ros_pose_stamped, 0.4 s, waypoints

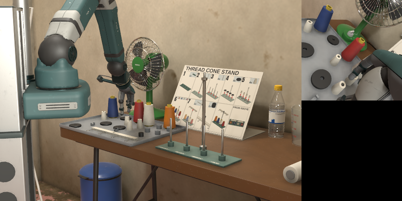R 320 466 835, -6 5 -100, 61 79 1, 26, tips 15 18 125, 16 75 126, 6 44 74. Base. Camera 114 -1384 1233, 17 97 -19, 99 -17 0
pose: {position: {x: 0.3200, y: 0.4658, z: 0.8355}, orientation: {x: -0.321, y: -0.946, z: -0.016, w: 0.038}}
gripper: {position: 0.0264}
thumb: {thumb_x: 0.0154, thumb_y: 0.0179, thumb_z: 0.1250}
index: {index_x: 0.0158, index_y: 0.0747, index_z: 0.1259}
middle: {middle_x: 0.0064, middle_y: 0.0438, middle_z: 0.0742}
base: {forward: 0.0000, left: 0.0000, turn_left: 0.000}

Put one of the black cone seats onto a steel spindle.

pose: {position: {x: 0.2986, y: 0.5160, z: 0.8027}, orientation: {x: -0.354, y: -0.930, z: -0.033, w: 0.091}}
gripper: {position: 0.0415}
thumb: {thumb_x: 0.0154, thumb_y: 0.0077, thumb_z: 0.1247}
index: {index_x: 0.0156, index_y: 0.0846, index_z: 0.1255}
middle: {middle_x: 0.0063, middle_y: 0.0438, middle_z: 0.0743}
